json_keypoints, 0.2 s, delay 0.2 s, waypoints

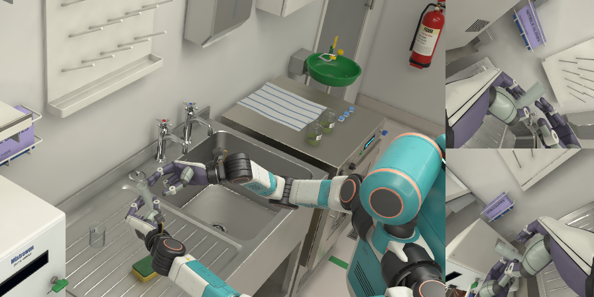R 547 -334 448, 83 46 -30, 44 -89 -12, 51, tips 15 15 122, 23 80 123, 7 80 123, -8 32 78, -18 32 70. L 581 -311 414, -37 -93 9, -86 37 34, 22, tips 15 -27 122, 24 -64 123, 7 -64 124, -8 -28 65, -17 -31 56. Camera 812 1020 1511, -25 -80 -55, -97 21 13
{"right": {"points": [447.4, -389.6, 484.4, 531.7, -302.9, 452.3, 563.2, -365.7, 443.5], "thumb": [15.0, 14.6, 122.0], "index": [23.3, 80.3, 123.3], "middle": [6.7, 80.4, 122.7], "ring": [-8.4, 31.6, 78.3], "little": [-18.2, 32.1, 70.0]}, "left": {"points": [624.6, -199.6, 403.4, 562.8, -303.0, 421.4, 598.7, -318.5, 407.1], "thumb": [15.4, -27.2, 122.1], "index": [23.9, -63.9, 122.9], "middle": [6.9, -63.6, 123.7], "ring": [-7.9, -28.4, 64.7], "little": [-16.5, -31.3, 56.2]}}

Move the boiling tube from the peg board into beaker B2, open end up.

{"right": {"points": [466.4, -397.9, 519.9, 534.2, -310.4, 461.6, 568.0, -371.8, 451.9], "thumb": [15.1, 14.8, 122.0], "index": [23.8, 80.0, 123.3], "middle": [6.7, 80.6, 122.8], "ring": [-8.4, 31.5, 78.2], "little": [-17.9, 32.2, 70.1]}, "left": {"points": [625.3, -202.0, 421.8, 569.5, -308.3, 409.1, 594.5, -317.4, 404.4], "thumb": [17.1, -43.9, 116.9], "index": [22.7, -56.9, 122.0], "middle": [6.0, -53.2, 119.3], "ring": [-8.0, -28.4, 63.1], "little": [-16.2, -31.1, 57.5]}}
